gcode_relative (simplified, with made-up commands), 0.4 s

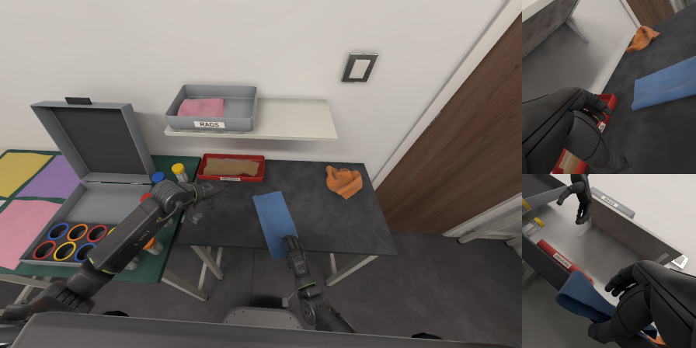R 369 -70 -2, 77 29 -57, 54 20 82, 48, tips 13 10 105, 17 70 105, 3 72 106, -11 70 102, -23 71 91. L 469 163 133, 14 -11 -98, -77 62 -18, 59, tips 13 -3 105, 18 -75 105, 3 -75 105, -11 -76 102, -23 -78 91. Base. Camera 128 5 709, 63 4 -78, 6 -100 0

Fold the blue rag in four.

T1 G91 G1 X-9.1 Y-3.5 Z10.2 A0.0 B0.0 C0.0 S33.4
T1 M100 (thumb) 0.0 8.3 -1.0
T1 M100 (index) 0.0 -5.1 0.0
T1 M100 (middle) 0.0 -3.3 -0.6
T1 M100 (ring) 0.0 -5.5 0.0
T1 M100 (little) 0.1 -5.2 0.0
T2 G91 G1 X0.0 Y0.0 Z0.0 A0.0 B0.0 C0.0 S59.1
